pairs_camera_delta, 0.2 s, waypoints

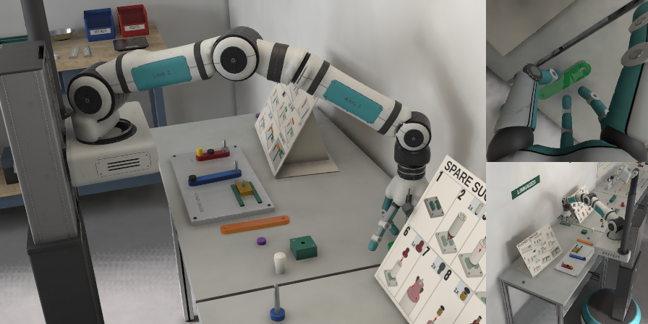R 378 162 1411, 7 90 43, -32 -38 86, 41, tips 0 -28 146, 113 -37 129, 17 23 147, -17 23 146, -109 -35 133. Base. Camera 803, -7 -90 -42

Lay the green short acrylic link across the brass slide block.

position x=+2 y=+16 z=+7 rotation rx=+0.0 ry=+0.4 rz=+0.3 grip=-13 thumb thumb_x=+0 thumb_y=+8 thumb_z=+0 index index_x=-1 index_y=+0 index_z=+1 middle middle_x=-5 middle_y=-7 middle_z=+0 ring ring_x=+5 ring_y=-6 ring_z=+0 little little_x=-4 little_y=-1 little_z=-4 | base forward=+0 left=+0 turn_left=+0.0
